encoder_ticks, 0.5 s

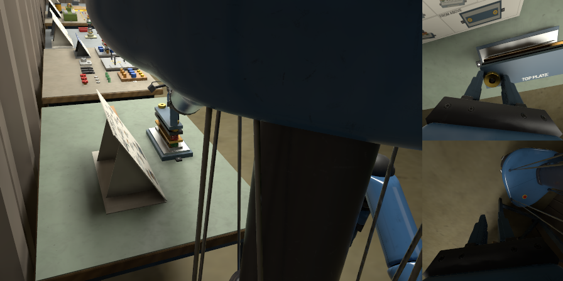R joints -25 -20 138 0 -111 -51, 293 -116 80, 11 5 -99, -97 24 -9, 26. L joints 33 54 46 0 -100 -102, 611 563 151, 0 0 -100, 94 35 0, 41. Torso joints 725. Base. Camera -506 -16 691, 84 32 -44, 38 -93 5
1762,1820,3618,2047,784,1466,26,2425,2664,2568,2045,911,882,41,725,0,0,2048

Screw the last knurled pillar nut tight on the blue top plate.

1761,1820,3618,2047,784,1466,26,2425,2673,2602,2047,865,878,60,725,0,0,2048
